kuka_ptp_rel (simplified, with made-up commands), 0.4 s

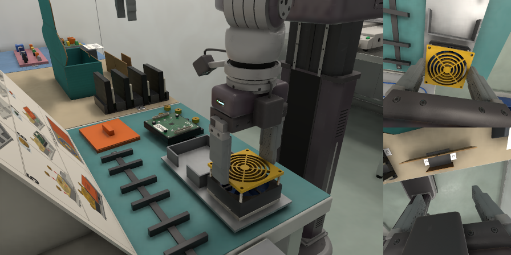R joints 43 11 41 94 0 34 -43, 322 -433 1059, 0 0 -100, 0 -100 0, 94. L joints 21 49 21 91 0 20 68, 438 334 925, 0 0 -100, -100 0 0, 79. Torso joints 841. Base. Camera 698 618 1173, -46 -77 -45, -85 52 -2

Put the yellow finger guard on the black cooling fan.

L: PTP_REL {A1 0.00, A2 1.34, A3 0.22, A4 -0.93, A5 0.03, A6 -0.63, A7 -0.03}
L: GRIP(74.2)
